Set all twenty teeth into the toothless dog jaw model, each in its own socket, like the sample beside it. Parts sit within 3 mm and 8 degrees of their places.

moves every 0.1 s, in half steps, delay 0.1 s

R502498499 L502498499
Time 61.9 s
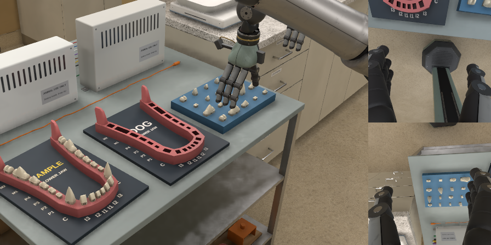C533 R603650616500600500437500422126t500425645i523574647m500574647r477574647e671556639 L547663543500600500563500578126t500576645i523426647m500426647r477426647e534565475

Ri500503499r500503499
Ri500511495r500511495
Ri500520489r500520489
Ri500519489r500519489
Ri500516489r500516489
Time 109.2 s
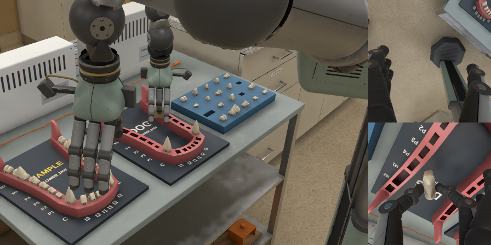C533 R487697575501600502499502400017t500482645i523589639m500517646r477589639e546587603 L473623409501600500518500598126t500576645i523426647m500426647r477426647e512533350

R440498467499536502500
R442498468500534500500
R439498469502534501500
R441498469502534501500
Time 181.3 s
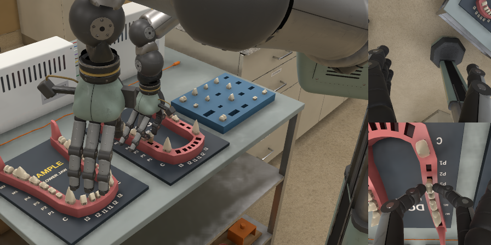C533 R484702545502600503436504423010t500485645i523599633m500512647r477596635e530597588 L473623409501600500518500598126t500576645i523426647m500426647r477426647e512533350

R503506499
R503506499
R502508501
R502508501
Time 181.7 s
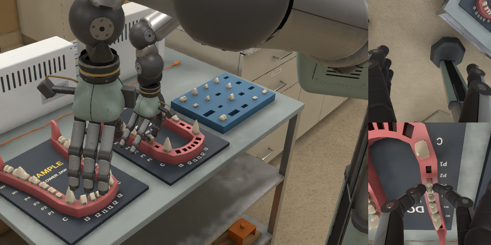C533 R484704545502600503436504423010t500485645i523599633m500512647r477596635e530598588 L473623409501600500518500598126t500576645i523426647m500426647r477426647e512533350

R502508501
R502510501
R502510501
R503508499
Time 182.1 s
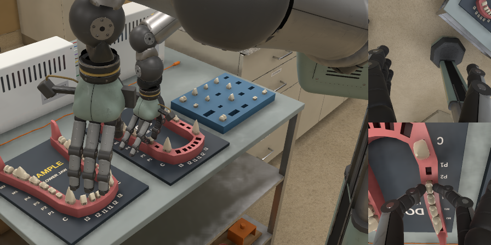C533 R484706545502600503436504424010t500485645i523599633m500512647r477596635e530599587 L473623409501600500518500598126t500576645i523426647m500426647r477426647e512533350

R503504499
hold
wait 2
Rt500501500m500499500r500501499
Rt500501500m500500501r500501500
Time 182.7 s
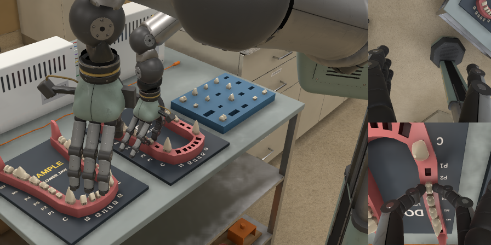C533 R484707545502600503436504423009t500485645i523599633m500512646r477596635e530600587 L473623409501600500518500598126t500576645i523426647m500426647r477426647e512533350

R502498501t500499500m500501500
Rr500501499
R502498501t500499500m500502500r500500501
R502494501t500498500m500502500r500501500
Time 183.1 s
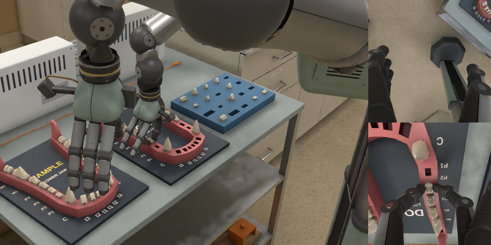C533 R484707545502600503436504423011t500484645i523599633m500512647r477596635e530600587 L473623409501600500518500598126t500576645i523426647m500426647r477426647e512533350

R502484501500502500500t500497500m500504500r500499501
R505474504i500501499m500504500r500502498
R518466515499508502500t500499500i500502498r500504496
R536464530499514502500i500503497r500505496
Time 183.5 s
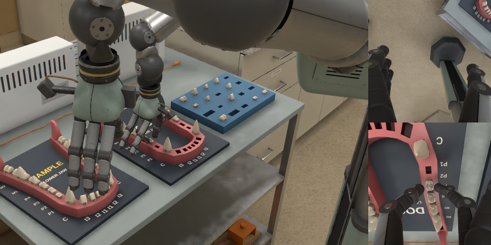C533 R484704545502600503435504424017t500481645i523599633m500516647r477596635e531598588 L473623409501600500518500598126t500576645i523426647m500426647r477426647e512533350

R556474549498524499500i500503497r500507494
R572488565498532499500
R582496573500536500500e579476557
R583498574499536502500
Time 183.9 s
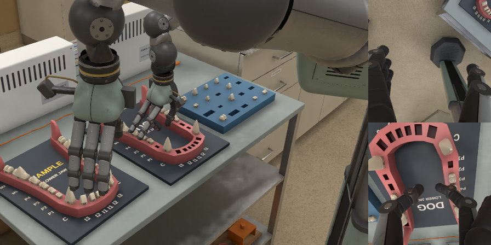C533 R495699555502600502423503436019t500481645i523602630m500517647r477600631e542595599 L473623409501600500518500598126t500576645i523426647m500426647r477426647e512533350

R585500576500538500500
R585500576500538500500
R585498575500538500500
R585498575499538502500
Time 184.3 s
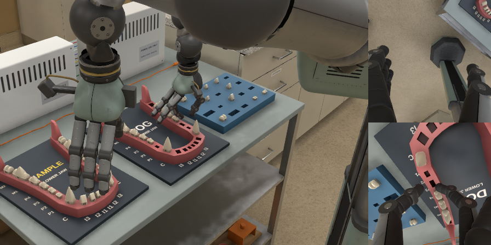C533 R513698572502600502408502460019t500481645i523602629m500517647r477601630e562588610 L473623409501600500518500598126t500576645i523426647m500426647r477426647e512533350

R583498574499538502500
R583498574500536500500
R585498575500536500500
R585500575499538502500
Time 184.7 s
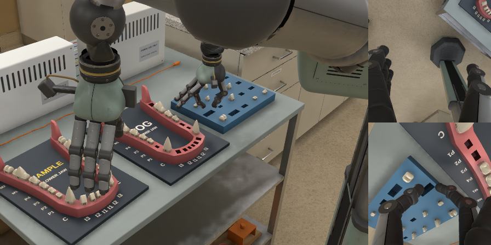C533 R531698589502600501401502488019t500481645i523602629m500517647r477601630e581579615 L473622409501600500518500598126t500576645i523426647m500426647r477426647e512533350

R585500575499538502500
R585498575500538500500
R585498575500538500500
R583498574499538502500
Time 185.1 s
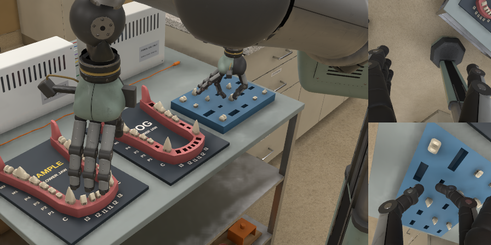C533 R549699605501600500401501516019t500481645i523602629m500517647r477601630e595569616 L473622409501600500518500598126t500576645i523426647m500426647r477426647e512533350

R583498574501538503500
R583498574502536501500
R585498575500536500500e530482494
R580500571500536500500e524490494
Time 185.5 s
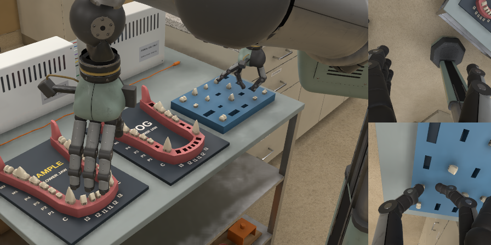C533 R567699622501600500410500544019t500481645i523602629m500517647r477601630e604561614 L473622409501600500518500598126t500576645i523426647m500426647r477426647e512533350

R567510559502530501500e505494498
R554518544502522501500e495508502
R530516524502514501500
R513510511
